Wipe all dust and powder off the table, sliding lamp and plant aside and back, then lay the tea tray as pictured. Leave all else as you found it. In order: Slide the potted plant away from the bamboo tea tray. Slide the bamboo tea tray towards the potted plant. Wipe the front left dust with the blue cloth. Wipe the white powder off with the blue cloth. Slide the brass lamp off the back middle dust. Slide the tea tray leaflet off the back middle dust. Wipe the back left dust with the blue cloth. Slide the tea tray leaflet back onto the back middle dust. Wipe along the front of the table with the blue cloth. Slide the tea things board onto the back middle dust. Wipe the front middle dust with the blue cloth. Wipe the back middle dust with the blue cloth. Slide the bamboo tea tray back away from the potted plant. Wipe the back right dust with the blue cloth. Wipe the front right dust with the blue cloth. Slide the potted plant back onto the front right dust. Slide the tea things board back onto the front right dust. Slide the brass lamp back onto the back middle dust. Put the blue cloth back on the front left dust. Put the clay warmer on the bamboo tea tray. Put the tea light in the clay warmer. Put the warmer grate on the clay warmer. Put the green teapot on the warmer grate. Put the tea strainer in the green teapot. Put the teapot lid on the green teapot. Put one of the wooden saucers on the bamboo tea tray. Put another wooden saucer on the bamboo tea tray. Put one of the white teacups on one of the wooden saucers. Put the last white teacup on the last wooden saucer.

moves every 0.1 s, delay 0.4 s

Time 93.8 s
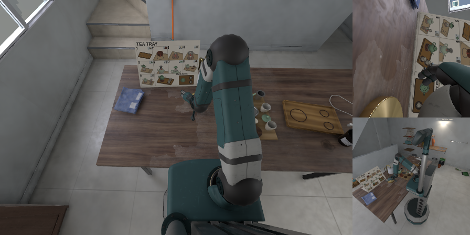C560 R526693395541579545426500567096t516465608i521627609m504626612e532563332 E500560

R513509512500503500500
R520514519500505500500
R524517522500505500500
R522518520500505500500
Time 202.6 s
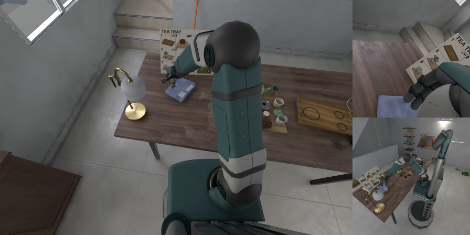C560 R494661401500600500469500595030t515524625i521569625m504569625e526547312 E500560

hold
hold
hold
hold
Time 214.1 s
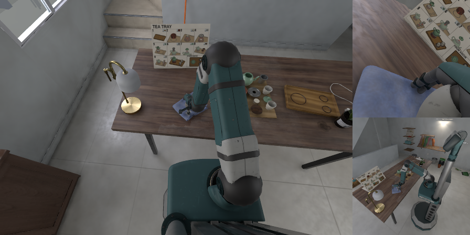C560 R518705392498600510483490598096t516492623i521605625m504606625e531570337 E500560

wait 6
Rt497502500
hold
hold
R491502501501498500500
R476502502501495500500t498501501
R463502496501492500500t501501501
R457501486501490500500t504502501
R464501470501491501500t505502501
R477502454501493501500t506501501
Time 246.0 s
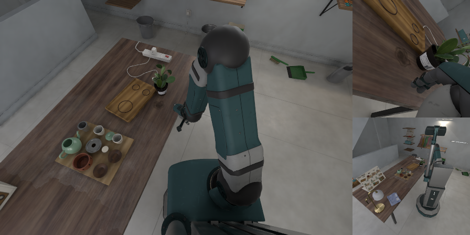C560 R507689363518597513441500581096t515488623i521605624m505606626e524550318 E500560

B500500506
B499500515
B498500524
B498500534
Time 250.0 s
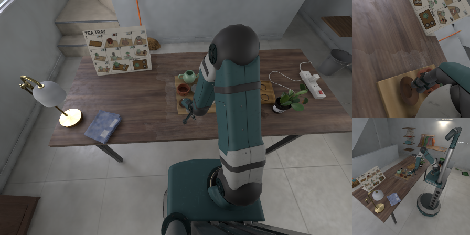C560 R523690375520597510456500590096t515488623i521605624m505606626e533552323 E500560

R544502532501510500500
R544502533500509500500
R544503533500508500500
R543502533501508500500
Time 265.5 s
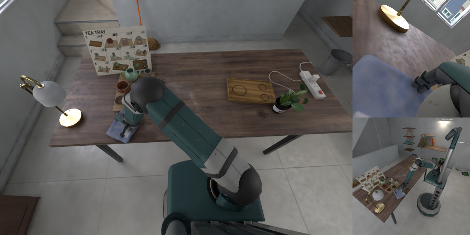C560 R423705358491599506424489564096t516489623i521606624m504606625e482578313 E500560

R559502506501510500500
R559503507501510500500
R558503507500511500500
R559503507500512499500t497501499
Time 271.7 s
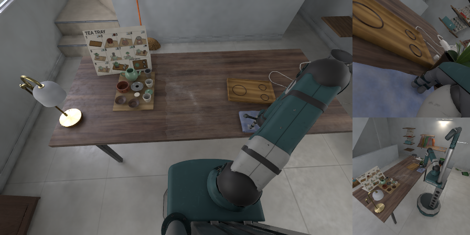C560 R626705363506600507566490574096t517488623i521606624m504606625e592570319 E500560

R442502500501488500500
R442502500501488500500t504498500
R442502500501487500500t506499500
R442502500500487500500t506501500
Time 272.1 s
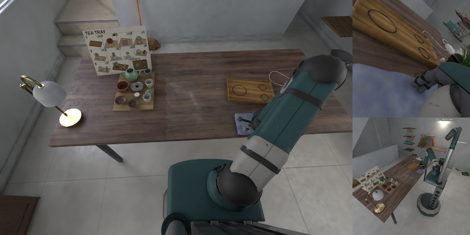C560 R609705360506600508559490580096t512489622i521606624m504606625e585568323 E500560

R442502500500486501500t506502501
R442502500501485501500t505503501
R441502500501485500500t505505502
R441502499501484501500
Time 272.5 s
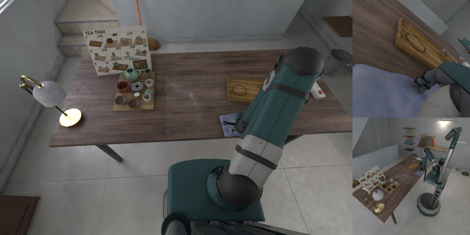C560 R589705360505599509546490588096t512487622i521606624m504606625e576568328 E500560

R442502498501484501500t504504501
R442502497501484501500t504502500
R442503497501483501500t504500500
R441502497501483501500
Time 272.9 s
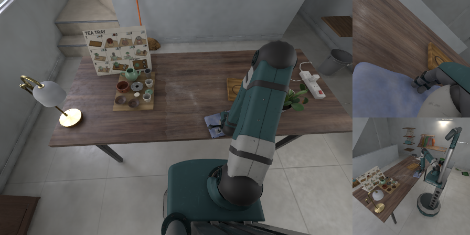C560 R563705360503600509523490597096t515491623i521606624m504606625e558568335 E500560

R441502497501483501500t504500500
R442502496501483501500
R442502495501483501500
R441502495501484501500
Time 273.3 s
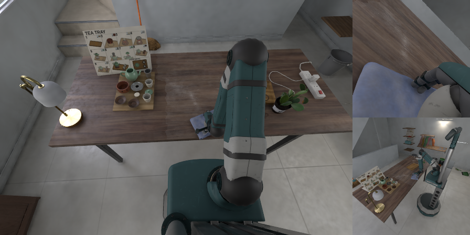C560 R539705359501600510499490600096t515491623i521606624m504606625e541568337 E500560

R442502494501484501500
R442502494501485501500
R442502494501485501500
R442502494501486501500
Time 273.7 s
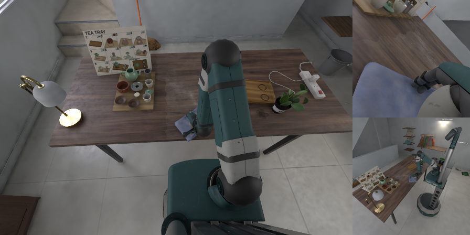C560 R516705358498600509475491596096t516491623i521606624m504606625e523568334 E500560

R442502493501486502500t503502501
R442502492501487502500
R442502492500488501500
R442502492500488501500
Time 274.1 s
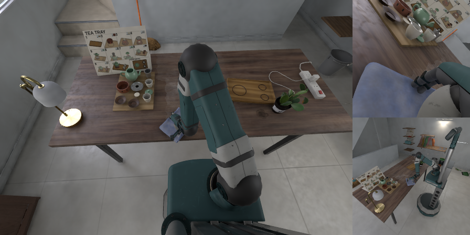C560 R493705356497600509454491588096t516490623i521606624m504606625e509568328 E500560

R446502493500489501500
R460503497498493499500t503504500
R478505502495497496500
R505504505494502495500t502503500
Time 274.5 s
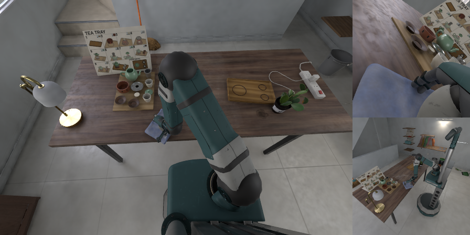C560 R469706353495600507438491578096t516488622i521606624m504606625e497568321 E500560

R529502505494506496500t500502500
R546502503496509497500m500500501
R555503501498511499500t498500500
R558503500499512499500t498500500i500498501
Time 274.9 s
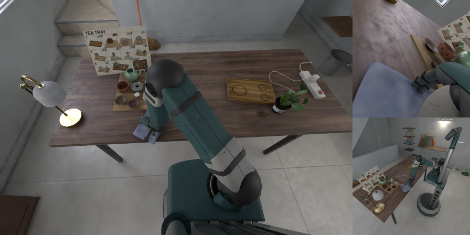C560 R456706352499600502432498573096t518491622i521606624m504606625e494568318 E500560

R560503500499513499500t498500500i500497501m499496501
R560503500499514499500t498500500
R560503501498514499500t498500500i499497501m498495501
R559503501498514498500t498500500
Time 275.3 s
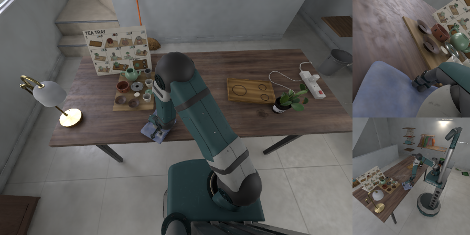C560 R475706353501600498442502582096t518492622i522608623m505609625e503565323 E500560

R554503501498514499500i499497500m498496501
R537503501499509499500m499496501
R517503500m499496501
R498503500498499499500i500497501
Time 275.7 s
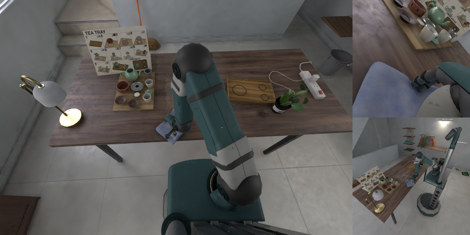C560 R497706353500600498459502591096t516492622i522606624m505608625e515565329 E500560

R487503499498496499500i499495502
R488503499i500493502
Ri500493502
Rt501501500i501493502m501500501
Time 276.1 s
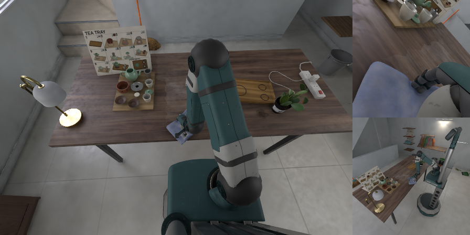C560 R508706353500600498468502595096t515492622i521605623m504606625e520565331 E500560

Ri501493502m501501501
R498503499498499499500i501492502m501502501
Rt501500500m502503500
Ri501493502
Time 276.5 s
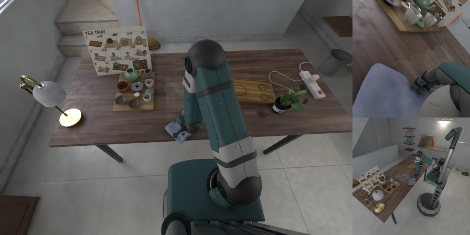C560 R505706354501600498465502594095t514492622i520601625m503603626e518565330 E500560

Rt501500500m502504499
Rm502504499
Rt501501501i501494501m501505500
Ri501495501m501505500
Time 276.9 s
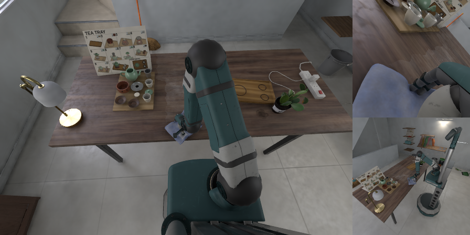C560 R505706354501600498464502593094t515492622i520598626m503603626e518564330 E500560

Ri501496501
Rt501501500i501496500m501505499
Ri501497500
Rt501500500m500505499
Rt501500500m500505499
Ri501496501
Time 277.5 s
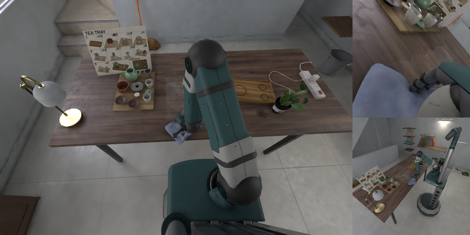C560 R505706354501600498464502593094t516492623i521598626m505605626e518564330 E500560

R503503499498501500500i501495501
R517503502498505500500i501494502m500505500
R532503506498510500500
R547503508499514500500i499492502
R556504509499516499500i499492501m497502500
R561504507498518499500t499500500i499493501
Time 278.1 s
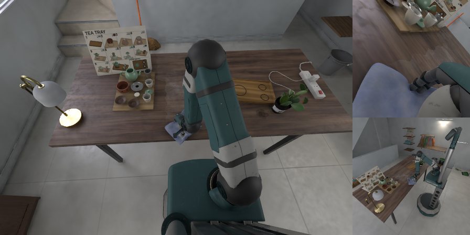C560 R506706354501600498466502594096t517492623i522599626m506607625e520564331 E500560

R563503505498518499500i499495501
R563503504498518499500i499495501m497502499
R563504502498518499500m497502499
R561504499498518500500t499500500
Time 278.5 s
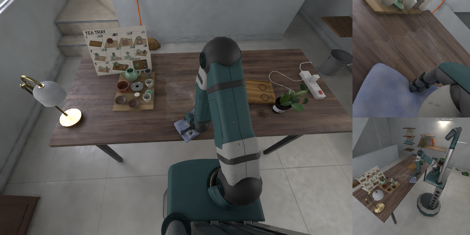C560 R525706357500600498485502599095t517492623i522598626m506608626e534565334 E500560

R553503495498515500500m497502500
R536503492498510499500t498501500
R526504492498507499500m497501500
R532504496498509500500
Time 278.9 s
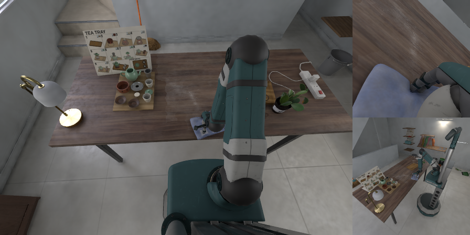C560 R545706359499600498507502600095t517492623i521598626m505607625e548565334 E500560

R544503500498512500500
R555503503498514500500
R560503504498515500500t501500500
R562504504498514500500
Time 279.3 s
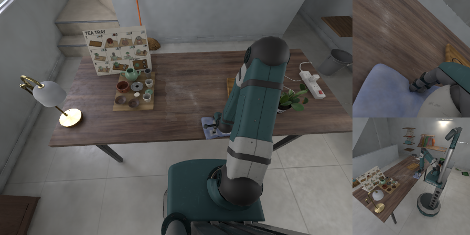C560 R561706357499600498524502597095t515492623i521598626m504607625e561565332 E500560

R562504504498514500500
R562503504498513500500i500497500
R557503507498511500500
R542504519i500498500m499503500
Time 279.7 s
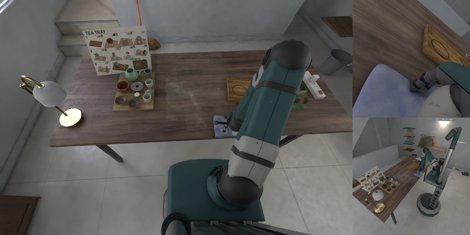C560 R579706359499600498540502592094t515492623i521597626m504606625e571565329 E500560

R519504528499500500500i500498501
R491503530498494500500i500497501m499505500
R468503525498490501500i501498501m500505500
R451504512498489501500
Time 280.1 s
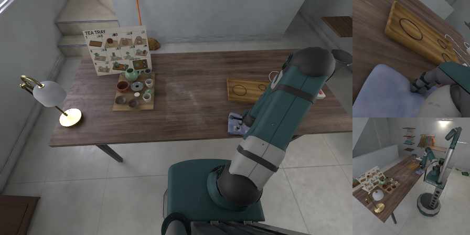C560 R604706363498600498556502583093t516492622i520596626m503605625e583567324 E500560

R443504500499488501500m501503500
R439504494499487501500t501500500
R438504494499487501500i502495501m501501500
R437503495498486501500t502500500m502500500
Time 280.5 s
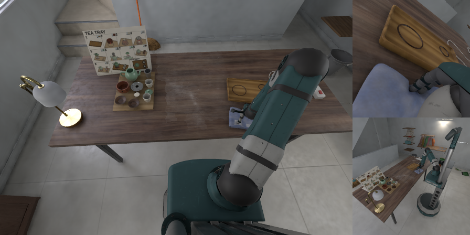C560 R601706373499600498550502587095t516492622i519597626m502607625e579568327 E500560

R437503495498486501500
R437503495498485501500i502496501m501499500
R436504495498485501500
R436504495498485501500
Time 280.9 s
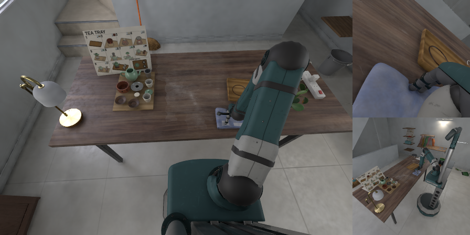C560 R576706372500600498532501595096t516492622i520599626m503609625e564566332 E500560

R436503495498484501500
R436503495498484501500m501499501
R436504496498484501500
R436504496498484501500i500497500
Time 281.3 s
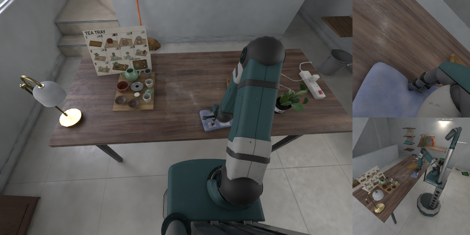C560 R552706371501600498511502599095t517492622i521598626m504607625e549565334 E500560

R436504495498484501500m501500500
R436504496498484500500
R435503496498485500500
R435503496498485500500i500497501m501501500
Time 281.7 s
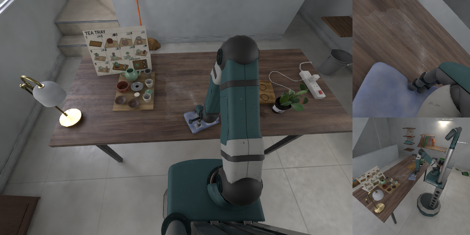C560 R528706370501600498488502599095t517492622i521598626m504606626e533565334 E500560

R439504500498487500500i500496501
R450504511498491500500m501502500
R467503523
R493503532498503500500i501497501
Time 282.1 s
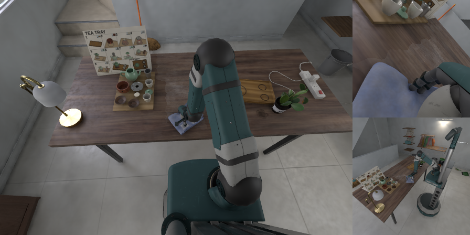C560 R504706369501600498467502594094t517492622i521597626m504605625e518566331 E500560

R518504532499508500500m501504500
R540504520499511500500m500505500
R554504508499512500500i499498500
R560504502498513499500m498503499
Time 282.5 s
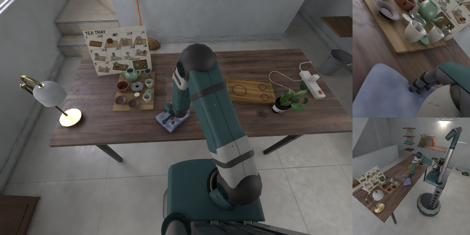C560 R488706376502600498458502591092t517492622i521595626m505604626e513568331 E500560

R562504502498513499500
R563503502498514499500m497502500
R563503502498514499500i499496501m498501500
R564503502498514499500i498496501m498501500
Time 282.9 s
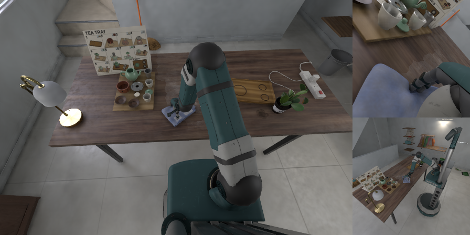C560 R504706383500600498472501596095t518492622i522597626m506607625e524568334 E500560

R564504502498514499500i499495501m498501500
R564504503498515500500t499500500i499495501
R564504503499514500500
R564504502499514499500m498500500
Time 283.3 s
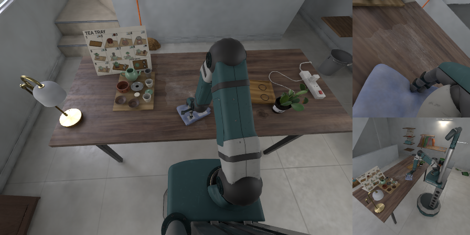C560 R528706384500600498491502600095t518492622i521598626m505608625e538567336 E500560

R560503502498513500500
R549503501498510500500i499497500
R536504500498507500500
R521504499i500498500
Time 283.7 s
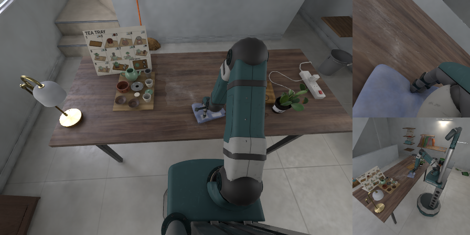C560 R552706386499600498511502599095t517492622i521596626m504607625e552568336 E500560

hold
Rm498502501
Ri500497501
hold
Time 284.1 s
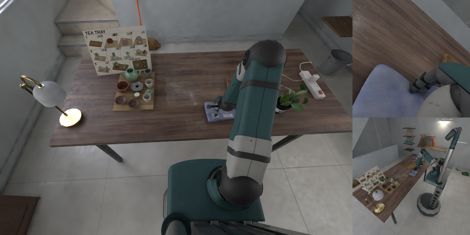C560 R568706387499600498524502597094t517492622i520596626m504606625e560568335 E500560

Rt499501500
hold
Rm499502499
Rt499500500
hold
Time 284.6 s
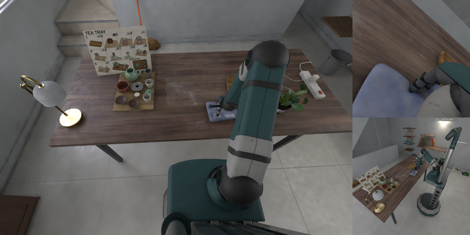C560 R569706387500600498524502597094t517492622i521596627m504606625e560568335 E500560

Ri500498500
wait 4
Ri500497501
hold
R503503496500501500500i500496501m498502500
R506503484505503499500
R506502471508503498500
R494501463507501498500
R482500467505498499500i500497500
R479501490503496499500t501499500i500499500m501499500
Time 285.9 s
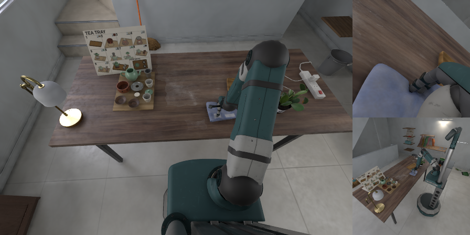C560 R570706386500600500524500597094t516492622i521597626m504607625e561568335 E500560

R480502514501494500500
R475502527500492500500t503500500i500503500
R465502527500491500500i500508498m501499500
R454502516501489500500t503501500i500509497
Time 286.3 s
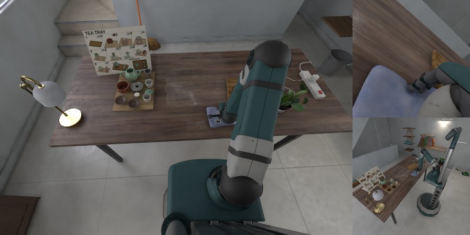C560 R566705374502599510524490597092t515493622i521593627m502608625e559568335 E500560

R447502504501488500500t504501500i500508497
R443502498501487500500i500505499
R441501497501486500500
R441501497501486501500
